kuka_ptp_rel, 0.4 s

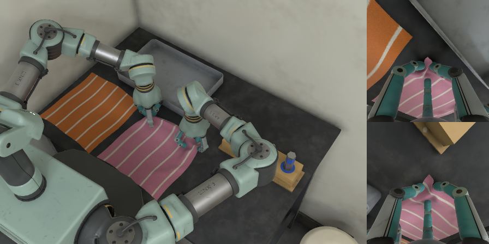R joints 86 28 -95 99 -126 102 32, 494 -108 16, 0 0 -100, -99 -15 0, 34, tips 0 -17 147, 18 12 147, -32 18 147. L joints 100 20 -116 93 -103 79 25, 515 88 16, 0 0 -100, 93 -36 0, 28, tips 0 12 147, 13 -8 147, -32 -19 147. Torso joints 305. Base. Camera -114 -519 1153, 47 35 -81, 54 -84 -5

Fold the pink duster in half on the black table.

R: PTP_REL {A1 0.06, A2 0.07, A3 0.03, A4 0.23, A5 -0.03, A6 0.05, A7 0.13}
R: GRIP(25.2)
R: SET_thumb({thumb_x 0.0, thumb_y 0.2, thumb_z -0.5})
R: SET_index({index_x -3.8, index_y -2.3, index_z 0.3})
R: SET_middle({middle_x -1.1, middle_y -0.2, middle_z -0.1})
L: PTP_REL {A1 0.12, A2 0.07, A3 0.02, A4 0.23, A5 -0.05, A6 0.03, A7 0.15}
L: GRIP(20.8)
L: SET_thumb({thumb_x 0.0, thumb_y 2.0, thumb_z -0.3})
L: SET_index({index_x -5.4, index_y 3.1, index_z 0.2})
